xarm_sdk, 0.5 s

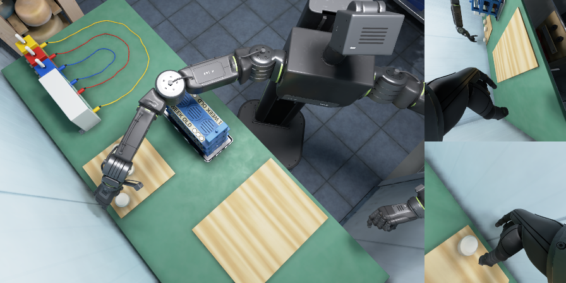R 590 -624 136, -4 -11 -99, 90 -43 1, 48, tips 13 -2 104, 13 80 106, 5 36 62, -8 34 55, -18 32 50. L 518 258 207, 65 1 -76, 0 100 1, 30, tips 13 -10 104, 13 -68 106, 5 -37 62, -8 -34 56, -18 -32 50. Base. Camera 596 -279 1123, -27 -4 -96, -19 98 1
right.set_servo_cartesian([590.2, -623.9, 136.1, 179.2, 6.6, 64.1])
right.set_gripper_position(503)
right.move_thumb(12.8, -2.1, 104.5)
right.move_index(12.9, 80.1, 105.8)
right.move_middle(5.3, 36.2, 62.4)
right.move_ring(-8.2, 33.7, 55.5)
right.move_little(-17.6, 32.4, 50.2)
left.set_servo_cartesian([518.3, 257.6, 207.2, 179.5, 40.2, 179.8])
left.set_gripper_position(320)
left.move_thumb(12.8, -9.7, 104.2)
left.move_index(13.1, -68.4, 105.6)
left.move_middle(5.3, -36.9, 62.1)
left.move_ring(-8.5, -34.0, 55.7)
left.move_little(-17.9, -32.5, 49.9)
base.move(0.0, 0.0, 0.0)

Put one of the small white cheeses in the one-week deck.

right.set_servo_cartesian([589.4, -625.2, 70.5, 180.0, 0.2, 52.1])
right.set_gripper_position(504)
right.move_thumb(12.8, -2.2, 104.5)
right.move_middle(5.3, 36.3, 61.7)
right.move_ring(-8.3, 33.8, 54.9)
right.move_little(-17.4, 32.3, 50.3)
left.move_thumb(12.9, -9.8, 104.2)
left.move_index(13.1, -68.6, 105.6)
left.move_middle(5.4, -37.1, 61.9)
left.move_little(-17.7, -32.5, 50.0)
